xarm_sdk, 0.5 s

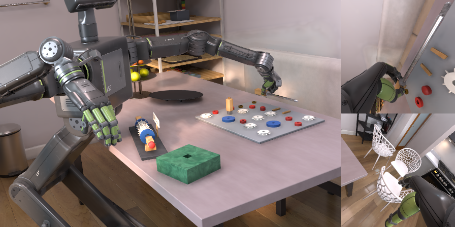R 300 -462 267, -1 0 -100, 94 -35 -1, 96, tips 15 -12 123, 21 106 124, 4 106 125, -13 107 122, -28 104 102. L 540 596 87, -46 38 -80, -64 -77 0, 18, tips 16 -30 124, 25 -63 125, 6 -63 125, -9 -41 57, -21 -39 52. Base. Camera 817 -1284 604, -35 89 -30, 93 35 -8
right.set_servo_cartesian([300.4, -461.7, 266.8, -179.6, 0.0, 69.7])
right.set_gripper_position(850)
right.move_thumb(15.0, -12.0, 123.1)
right.move_index(21.1, 105.6, 124.2)
right.move_middle(4.0, 106.3, 125.3)
right.move_ring(-12.5, 106.7, 121.6)
right.move_little(-28.1, 104.4, 102.2)
left.set_servo_cartesian([540.5, 596.2, 86.6, 180.0, 36.8, -39.5])
left.set_gripper_position(157)
left.move_thumb(15.6, -30.1, 124.2)
left.move_index(25.0, -62.7, 125.2)
left.move_middle(6.2, -63.1, 124.9)
left.move_ring(-9.5, -40.8, 57.5)
left.move_little(-21.0, -39.4, 52.5)
base.move(0.0, 0.0, 0.0)

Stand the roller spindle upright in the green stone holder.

right.set_servo_cartesian([298.9, -461.6, 267.3, -179.7, 0.0, 69.6])
left.set_servo_cartesian([521.6, 497.0, 165.3, 179.8, 19.7, -54.7])
left.set_gripper_position(28)
left.move_thumb(19.4, -64.6, 108.3)
left.move_index(21.5, -45.0, 118.5)
left.move_middle(5.3, -46.1, 117.0)
left.move_ring(-10.7, -41.9, 56.1)
left.move_little(-21.3, -41.0, 51.1)
